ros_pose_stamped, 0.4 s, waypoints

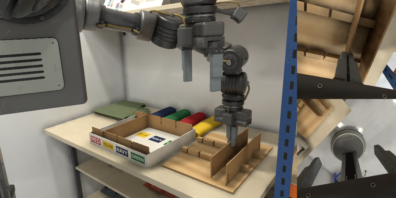R 382 -62 1151, 0 0 -100, 0 -100 0, 110. L 609 130 879, 0 0 -100, 50 -86 0, 2. Base. Camera 114 -545 1259, 28 92 -26, 95 -31 -6
right_pose: {position: {x: 0.3821, y: -0.0617, z: 1.1511}, orientation: {x: -1.000, y: 0.000, z: 0.000, w: 0.000}}
right_gripper: {position: 0.1100}
left_pose: {position: {x: 0.6094, y: 0.1303, z: 0.8789}, orientation: {x: 0.966, y: 0.260, z: -0.002, w: 0.001}}
left_gripper: {position: 0.0020}
base: {forward: 0.0000, left: 0.0000, turn_left: 0.000}

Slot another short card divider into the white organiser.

right_pose: {position: {x: 0.3819, y: -0.0616, z: 1.1512}, orientation: {x: -1.000, y: 0.000, z: 0.000, w: 0.000}}
left_pose: {position: {x: 0.6052, y: 0.1351, z: 0.9521}, orientation: {x: 0.966, y: 0.260, z: -0.002, w: 0.001}}
left_gripper: {position: 0.0000}
